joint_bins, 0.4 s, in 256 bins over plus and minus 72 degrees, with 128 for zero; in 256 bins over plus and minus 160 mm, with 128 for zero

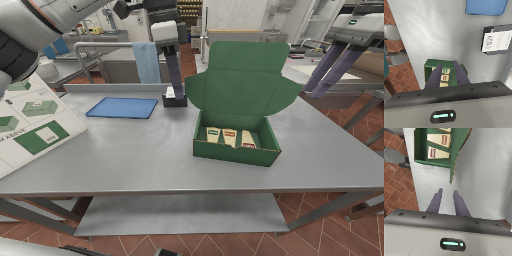R joints 119 25 -98 46 -69 109 -69, 571 -249 1007, 0 9 -100, 100 4 0, 35. L joints 114 29 -82 78 108 -105 -18, 501 137 998, 7 -11 -99, 95 31 3, 37. Torso joints 194. Base. Head 13 41. Camera 152 18 1171, 73 16 -66, 22 -98 0

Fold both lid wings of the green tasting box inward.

128 128 128 128 128 128 128 70 133 116 113 91 132 125 77 74 128 128 128 128 128 128
